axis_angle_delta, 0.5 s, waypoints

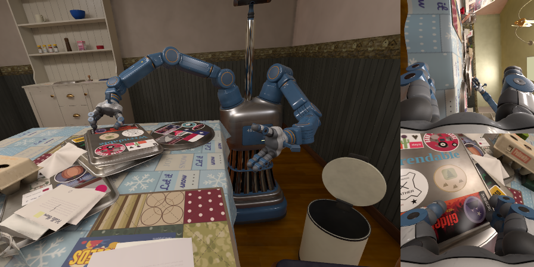R 405 -751 852, 80 -9 -60, 6 -97 22, 66, tips 0 -45 116, 15 43 117, -16 44 117. L 648 -186 804, 35 -94 0, 0 0 100, 115, tips 0 72 116, 15 -71 118, -15 -71 118. Camera 1192 -394 1092, -92 5 -38, 8 99 -6

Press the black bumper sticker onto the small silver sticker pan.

right position: -0.2 0.0 1.7; rotation: -0.89 0.27 -0.37 0.1; gripper: 6.5; thumb: 0.0 0.0 0.0; index: 0.0 0.0 0.0; middle: 0.0 0.0 0.0
left position: 0.0 0.0 0.0; thumb: 0.0 0.0 0.1; index: 0.0 0.0 0.0; middle: 0.0 0.0 0.0
